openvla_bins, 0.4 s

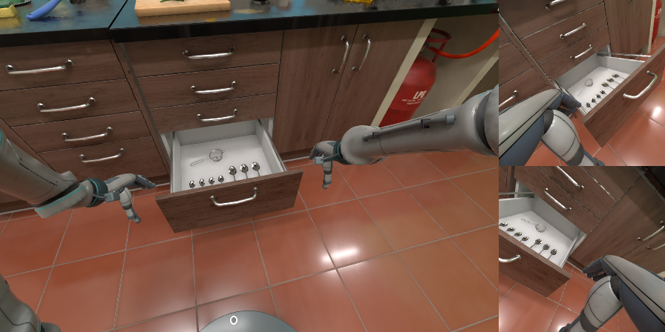R 211 12 650, 0 67 74, -12 -73 67, 93, tips 15 -10 122, 21 103 119, 4 105 123, -13 105 119, -28 101 98. L -302 101 615, 26 66 70, -3 73 -68, 93, tips 15 10 122, 21 -103 119, 4 -105 123, -13 -106 119, -28 -102 98. Camera 811, 0 -68 -74

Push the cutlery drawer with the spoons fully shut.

128 128 128 128 128 128 255 128 128 128 128 128 128 128 128 128 128 128 128 128 128 128 156 186 149 159 170 129 255 128 128 128 128 128 128 128 128 128 128 128 128 128 128 128
